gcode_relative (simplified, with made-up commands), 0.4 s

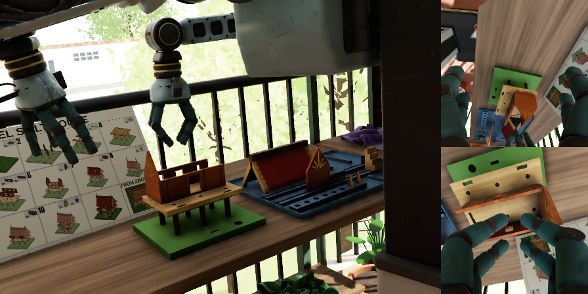R 457 16 213, 2 2 -100, 42 91 3, 13, tips 18 -15 131, 19 15 131, -19 15 131, -19 -15 131. L 424 278 258, 2 -21 -98, 100 7 0, 112, tips 19 66 131, 19 -66 131, -19 -66 131, -19 66 131. Base. Camera -298 556 398, 73 -65 -23, -68 -73 -11

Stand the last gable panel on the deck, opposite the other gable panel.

T1 G91 G1 X-38.4 Y-103.8 Z-0.2 A0.2 B-0.2 C-22.3 S13.2
T2 G91 G1 X0.0 Y0.0 Z0.0 A0.0 B0.0 C0.0 S111.1
